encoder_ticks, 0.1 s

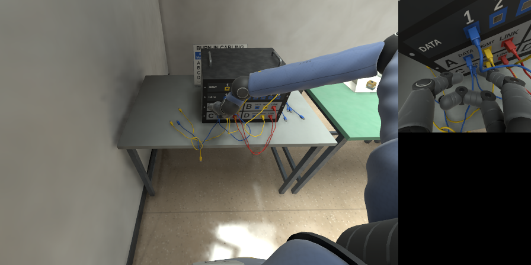R joints 98 51 -120 116 -44 -47 -92, 846 -309 945, 71 -8 -70, -45 -81 -36, 0, tips 0 -13 169, 15 34 178, -15 -25 119. Torso joints 756. Base. Head -14 46. Camera 135 -27 1572, 67 -16 -73, -24 -97 0
3164,2633,680,3367,1550,1515,1004,0,0,-13,169,15,34,178,-15,-25,119,756,0,0,2048,1892,2574

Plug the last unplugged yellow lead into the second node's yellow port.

3178,2634,678,3427,1492,1484,1076,0,0,-14,169,15,34,178,-15,-25,119,756,0,0,2048,1893,2573
